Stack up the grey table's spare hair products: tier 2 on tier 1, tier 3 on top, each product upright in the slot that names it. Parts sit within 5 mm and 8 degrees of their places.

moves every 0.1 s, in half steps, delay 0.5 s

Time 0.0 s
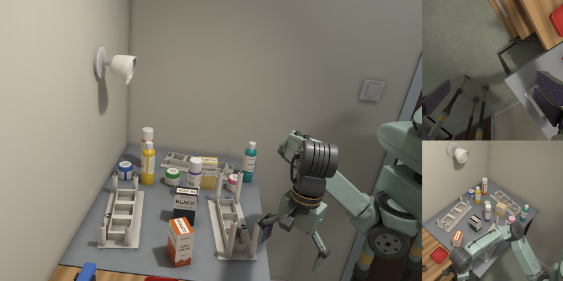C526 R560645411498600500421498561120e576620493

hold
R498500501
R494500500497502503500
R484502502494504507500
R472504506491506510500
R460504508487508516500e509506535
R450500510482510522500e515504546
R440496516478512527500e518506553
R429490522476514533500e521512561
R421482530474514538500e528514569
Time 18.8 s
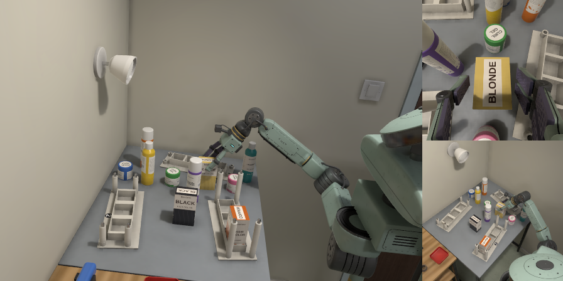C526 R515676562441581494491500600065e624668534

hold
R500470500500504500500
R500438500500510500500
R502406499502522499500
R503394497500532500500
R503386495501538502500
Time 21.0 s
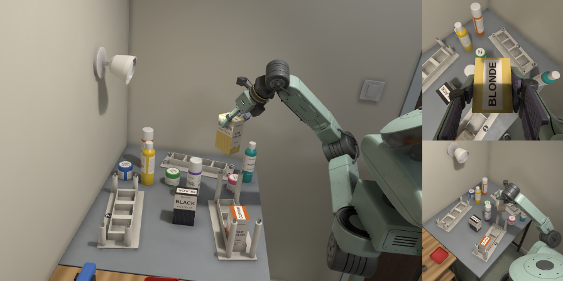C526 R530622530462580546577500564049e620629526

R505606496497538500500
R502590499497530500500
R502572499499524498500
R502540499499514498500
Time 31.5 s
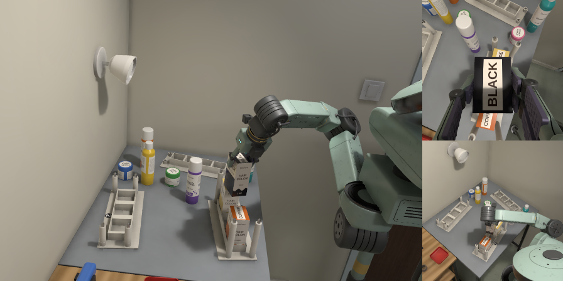C526 R537640501485587548595500531049e615609526

hold
hold
R500498500
hold
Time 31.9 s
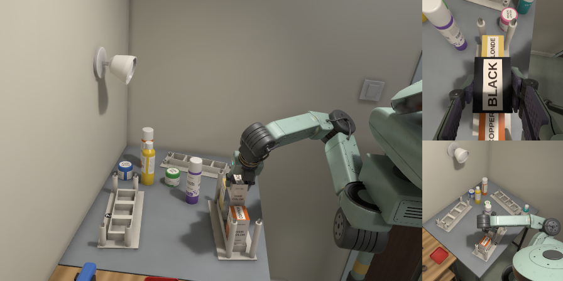C526 R538659501493586550599500514049e612613528

hold
R500512500500502500500
R499528498
R499542498500502500500
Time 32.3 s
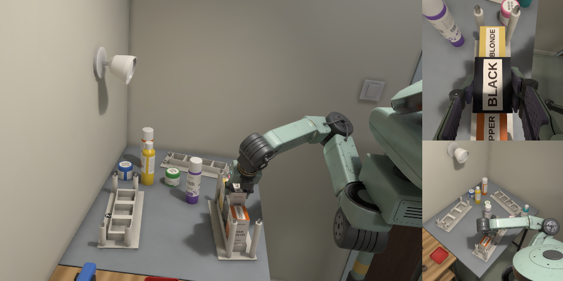C526 R538665501493586550599500514049e611615528

R500546500
R500536500
R502522499
R502510499
hold
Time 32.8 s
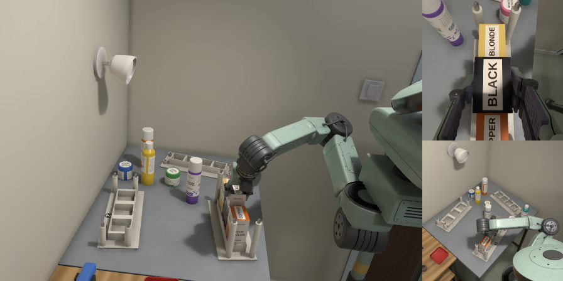C526 R537669501494586550599500513049e610617529

R500500500
hold
R500500500499500498512
hold
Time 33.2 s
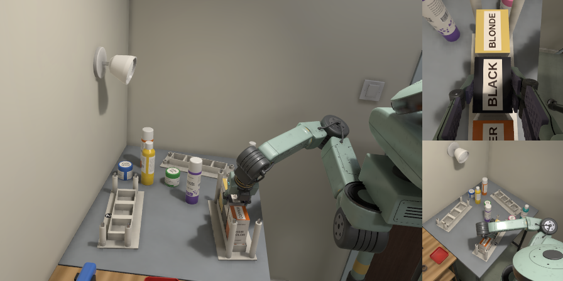C526 R537675501494586550599500512049e609618530

hold
hold
R500496500
R497472500
R496444501501500502532
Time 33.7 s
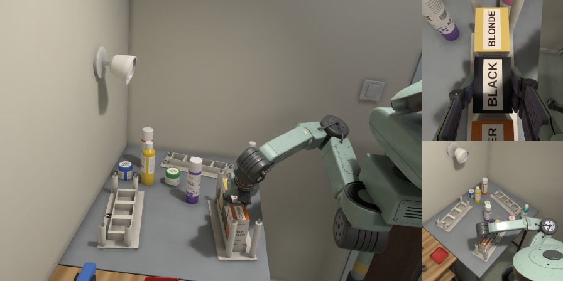C526 R538675501494587550599499512053e609619530

R486428502
R472432500500500500500
R445454500
R419478500
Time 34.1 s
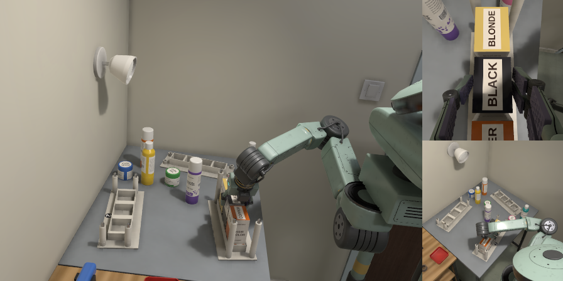C526 R538675501494587549599499512061e609619530

R399502501503500500500e409498485
R387516499504500502500
R383526494504500502500
R383532489504500502500
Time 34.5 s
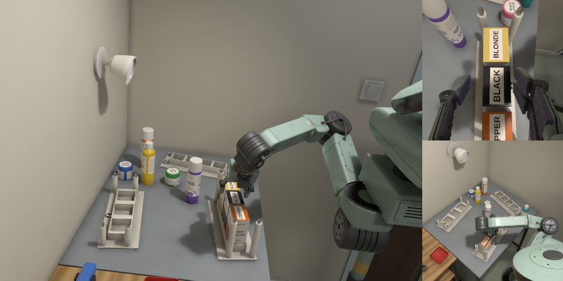C526 R533661501494587549599500512075e606612527

R386534486504500502500
R385538485505498503500
R385538482505498503500
R387538480
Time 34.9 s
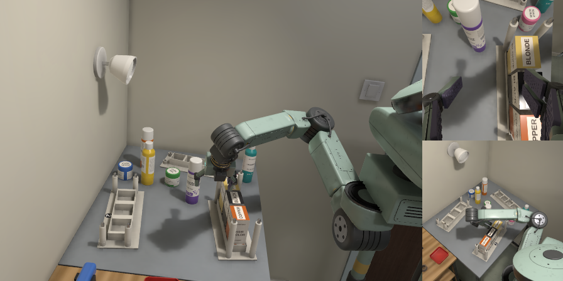C526 R512662501495586551599499512093e586612523

R386536483504500502500
R386538486
R386542489505498503500
R393542494
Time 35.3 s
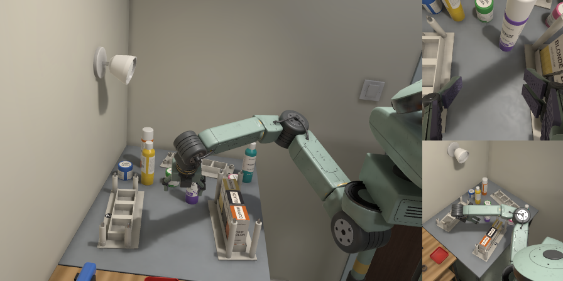C526 R492667499495585553599499511093e570614516

R409540498
R435538500503498503500
R464526501
hold
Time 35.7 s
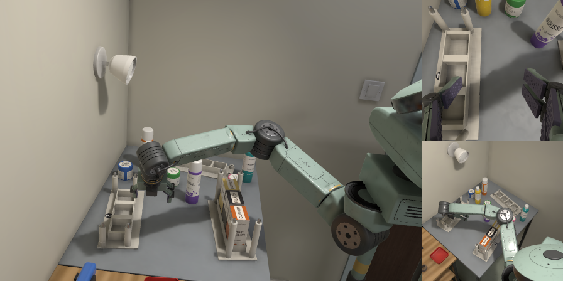C526 R466676495495584555599498511093e547623501

R498502501501500502500
hold
hold
hold
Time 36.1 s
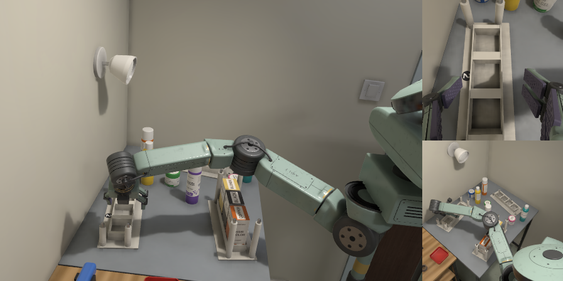C526 R449684494494583556599499512093e537630490

hold
hold
R498500501
hold
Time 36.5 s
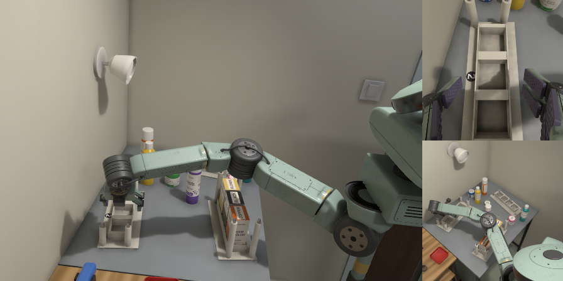C526 R448684494494582557599499512093e537630490

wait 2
R501520510
R500538518
R499548524
R497540521501500502465
R499530514
R499520508
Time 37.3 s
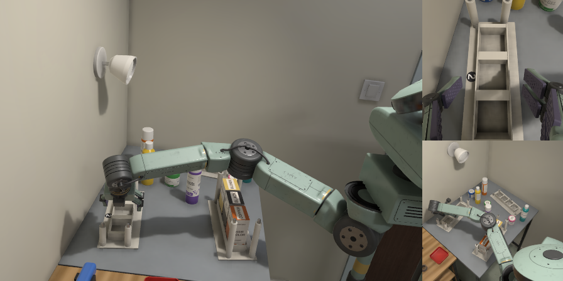C526 R448685495494582557599500512093e537630490

R498508504
R500502503
hold
hold
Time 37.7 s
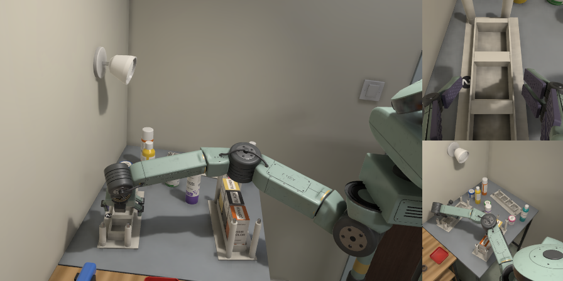C526 R448693499494582557599500512092e538634491

hold
hold
R503474500500494500500
R504450499500486500500
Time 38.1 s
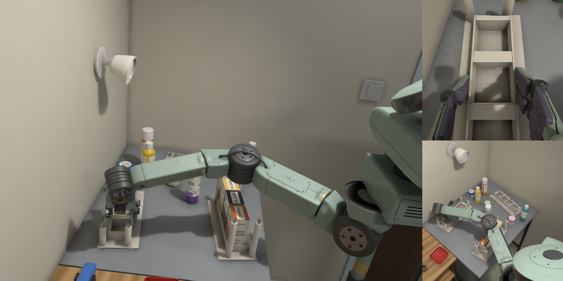C526 R448695500493582557599500512067e538635492

R508436501500476500500
R510444499500468500500
R513450500500462500500
R518452500500460500500
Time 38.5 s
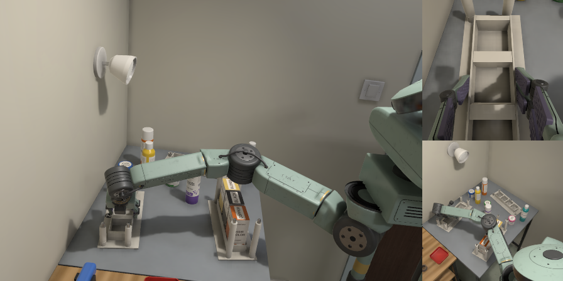C526 R448695500493582557599500512066e538635492

R524454501500460500500e555476550
R527458501500460500500
R528462500499462498500
R533462501499462498500
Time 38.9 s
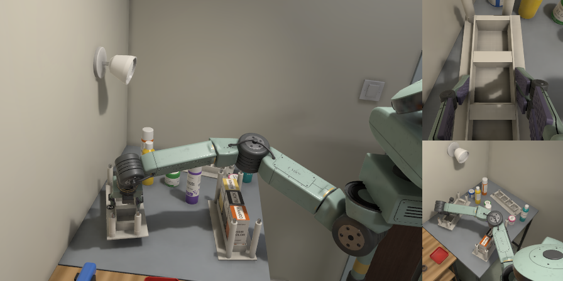C526 R449684500482582555595500531066e543628498

R534462500500462500500
R535466502500460500500
R537468500500460500500
R538468502500460500500
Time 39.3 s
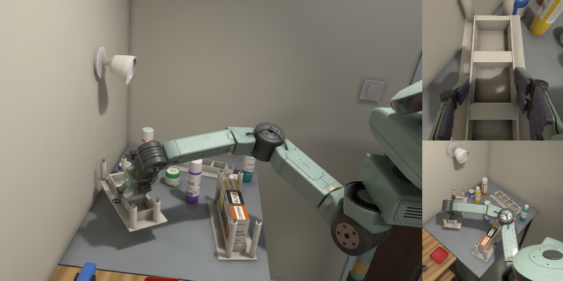C526 R454675500467582547582500557066e555623508

R540468501500460500500
R540470501500462500500
R540474501500462500500
R541474499500460500500
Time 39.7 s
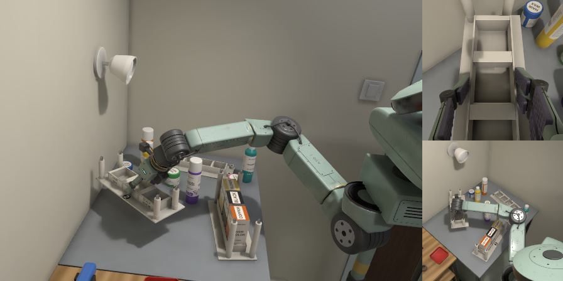C526 R461668500456582536563500578066e568619517

R541474502500462500500
R543474501500462500500
R543476501500462500500
R543476501500460500500
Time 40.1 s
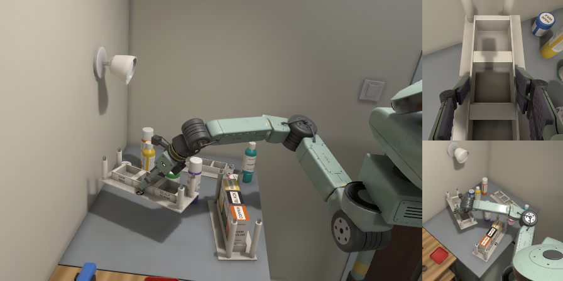C526 R471661500446582520534500594066e586620525

R543478501500460500500
R545480501500460500500
R547482500500460500500
R548482501500460500500
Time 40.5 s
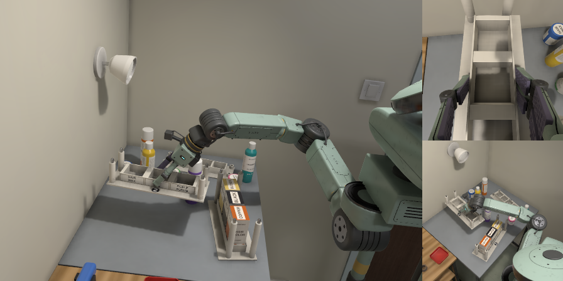C526 R478657500443582506510500599066e594623529

R545482501499460498500
R545484501499462498500
R547486503500462500500
R547486503500462500500
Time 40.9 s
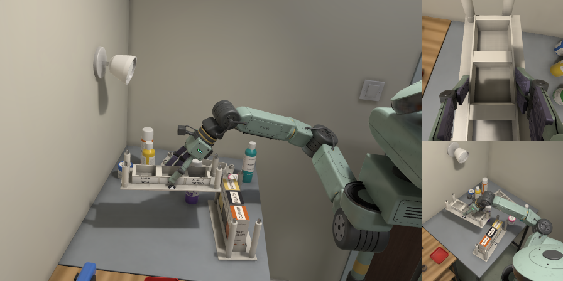C526 R487653500443582489481500598066e603629532

R548488501500460500500
R548490501500460500500
R549492503500460500500
R551492502500460497500
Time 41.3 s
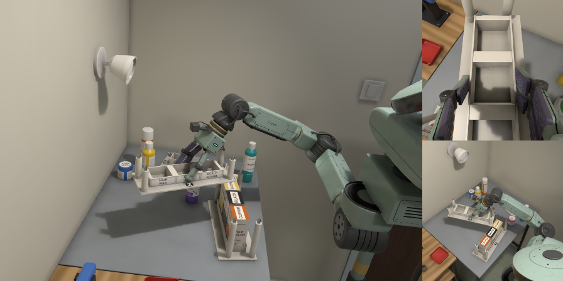C526 R498649500450582472451500587066e610636534

R549492503500460497500
R548494501500462500500
R549496503500462500500
R552498503500460500500
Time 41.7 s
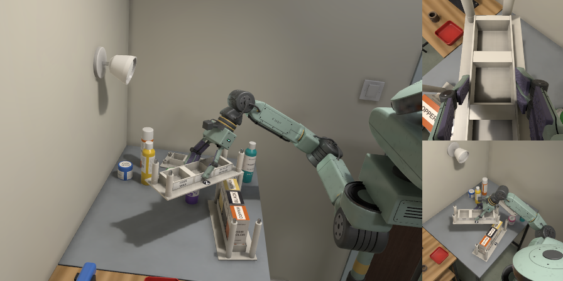C526 R507647501458582460431500572066e611640534

R549500503500460497500e510488499
R548502504500460497500e524466498
R551504504502460499500e526454497
R548508504500462500500e527458495
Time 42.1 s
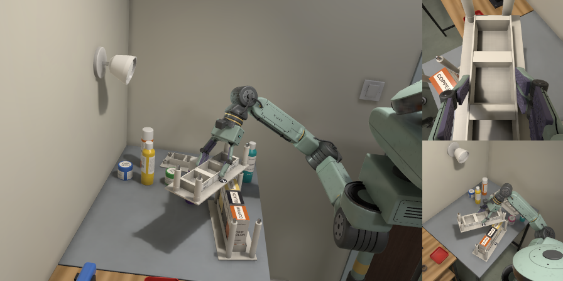C526 R517646501471582450413499550066e612643535

R544516502500462500500e522460495
R537524503500462500500e520462493
R525530502500468500500e510468494
R514530501500476500500e502478496
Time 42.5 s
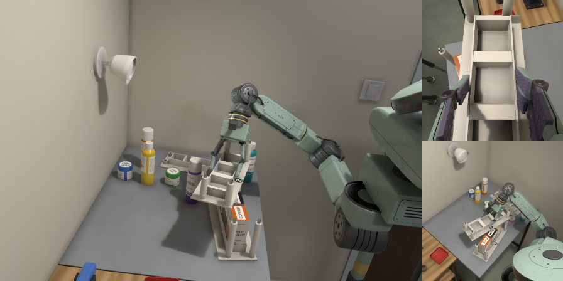C526 R529647502489582444402500519066e615640534

R506518500502486499500e503488497
R503506500e499490498
R501498502500500500500
R500498500
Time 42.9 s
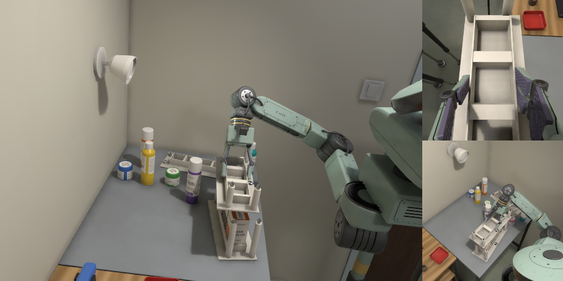C526 R536652502504582442400500493066e619632533

R500500500
R500508500e500500500
R498516501e506492498
R498524501e507484496
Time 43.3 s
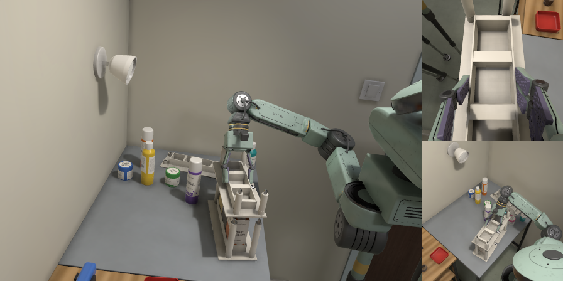C526 R537654502508582443401500486066e619630533

R500526500e509492498
R500522500e506502500
R501516502e501508502
Re500502500
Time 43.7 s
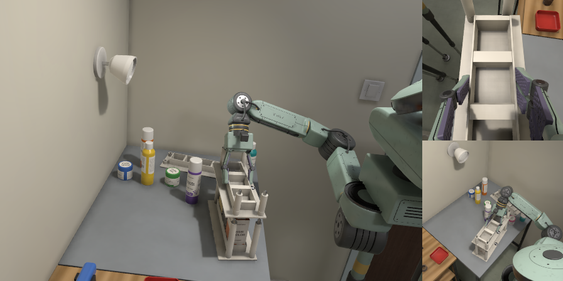C526 R537656502508582443401500487066e619631533

hold
hold
hold
R500500500500500500511
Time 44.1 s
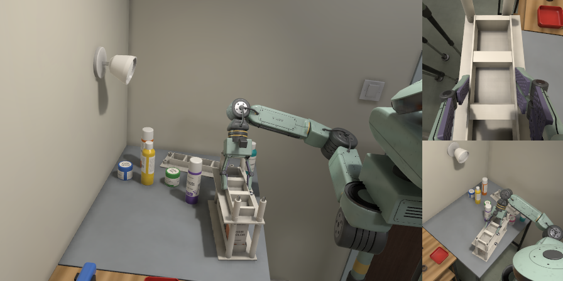C526 R537661502508582443401500487066e621629532

hold
hold
hold
R498486504
R495462512500502500500
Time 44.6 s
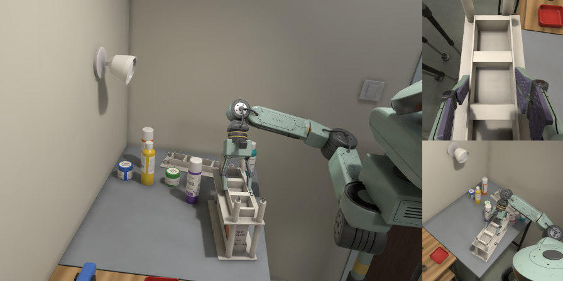C526 R537661502508582443401500487067e621630533

R489440527500510500505
R481430545500524500500
R475432563500534500500e497460490
R471446577500538500500e497464490
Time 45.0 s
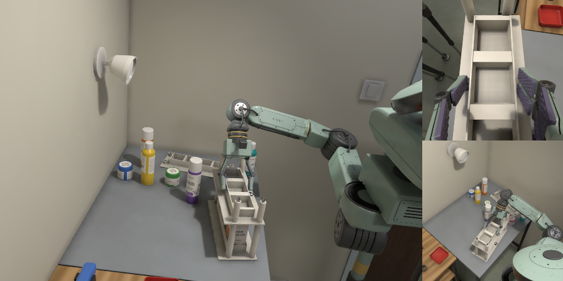C526 R537661503508582443401500487078e621630532

R470460585500538500500
R470470588500538500500
R467476591500538500500
R465482592500540500500
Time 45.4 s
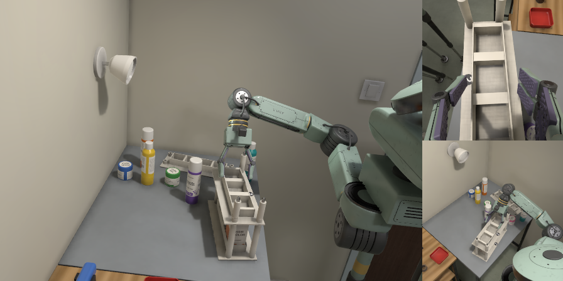C526 R534649509501582442400500498083e619623531

R464492593500540500500
R459500594500540500500e465492496
R454510591501540502500
R449520588501540502500
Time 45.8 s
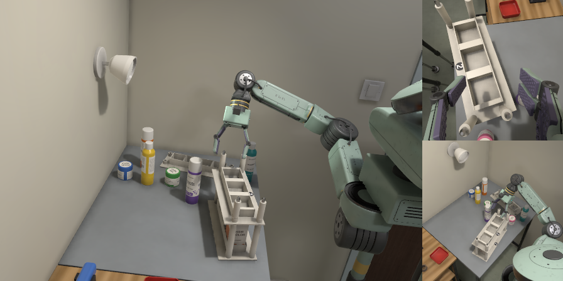C526 R529641525488581443402500521083e617620530

R444534576501540502500
R439552564502540499500
R439566546502538499500
R441576529501540502500
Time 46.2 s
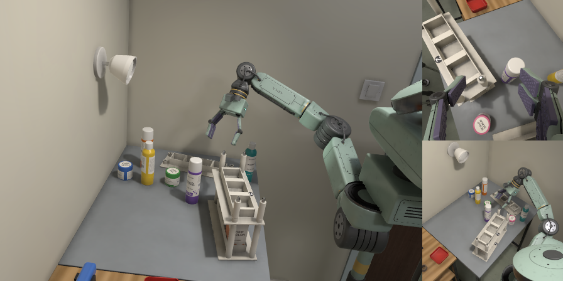C526 R520639546471581449414501550083e608618529

R442584512501540502500
R444588502501540502500
R446590495501540502500
R448590491501540502500
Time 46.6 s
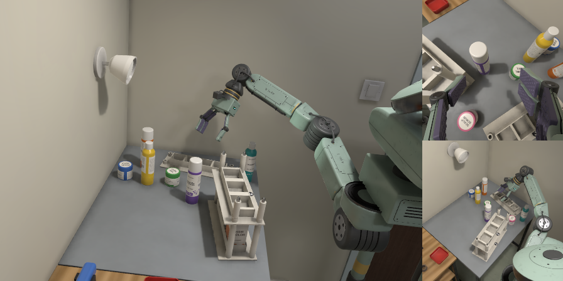C526 R510645560460581457428501570083e601621530

R453582490501536502500e511512504
R460570489500528500500e498506501
R474548493500518500500
R488526495
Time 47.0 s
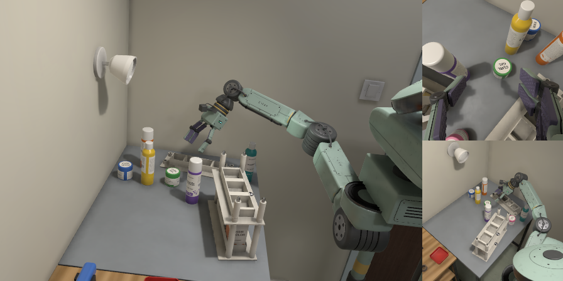C526 R497663564449581472453501588083e604628532

R497508497501504502500
hold
hold
hold
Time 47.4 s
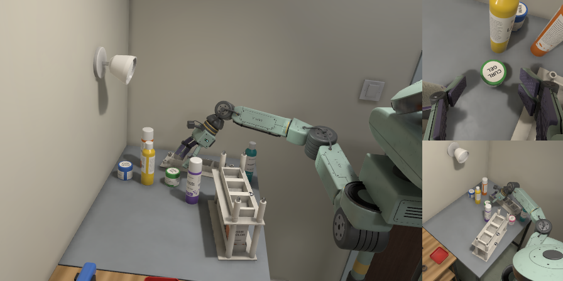C526 R488678562444581484474501597083e604630532

R492518499
R483534499499498498500
R479542497
R482534497500500500471
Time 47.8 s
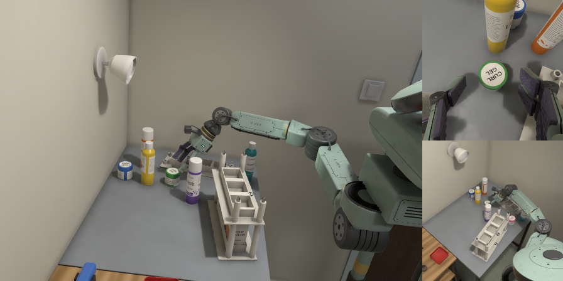C526 R488680562443581487477500597083e605630532

R489524496
R493514498
hold
hold
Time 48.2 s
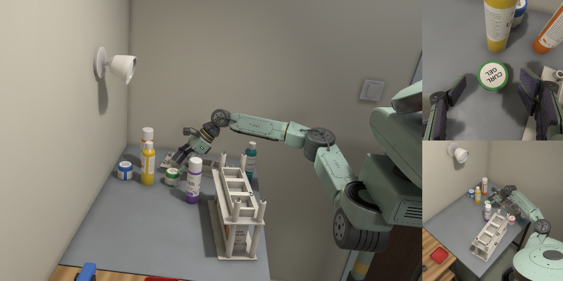C526 R486683561443581486477500597083e603632533

R500500500
hold
hold
R500500500500500500497
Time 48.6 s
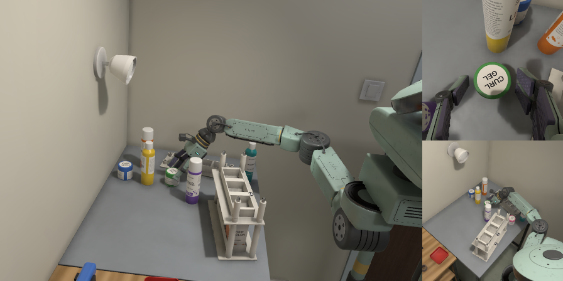C526 R483689561443581486477501597066e601635533

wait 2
Re501510502
Re501528504
Re504540505
Re501546504
R500492500e501540502
R500464500500506500500e501518502
